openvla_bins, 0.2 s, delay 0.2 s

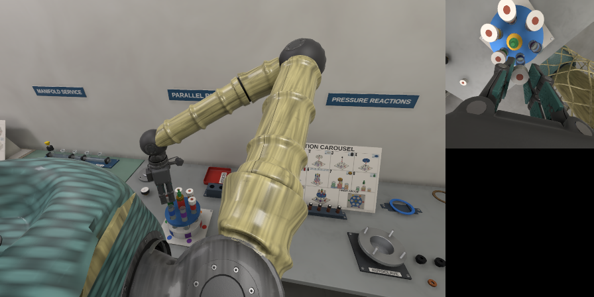R -211 177 784, 4 85 53, 32 49 -81, 28. Base. Camera 789, -4 -84 -54

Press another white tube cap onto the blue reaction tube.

128 128 128 128 128 128 33 128 128 128
